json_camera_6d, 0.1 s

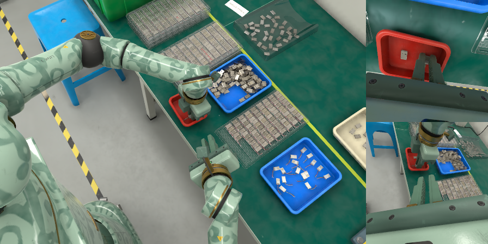R 66 52 819, -7 -56 83, 80 -53 -29, 9. L 31 -25 1002, -2 42 91, 51 78 -35, 10. Camera 915, 1 -42 -91
{"right": {"position": [0.066, 0.052, 0.819], "rotation": [-0.598, -0.640, -0.482, 0.798, -0.526, -0.292], "gripper": 0.009}, "left": {"position": [0.031, -0.025, 1.002], "rotation": [0.860, -0.457, 0.226, 0.510, 0.784, -0.353], "gripper": 0.010}}

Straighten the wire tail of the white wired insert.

{"right": {"position": [0.066, 0.052, 0.819], "rotation": [-0.599, -0.640, -0.482, 0.798, -0.526, -0.293], "gripper": 0.010}, "left": {"position": [0.031, -0.029, 0.995], "rotation": [0.858, -0.460, 0.228, 0.514, 0.781, -0.356], "gripper": 0.000}}
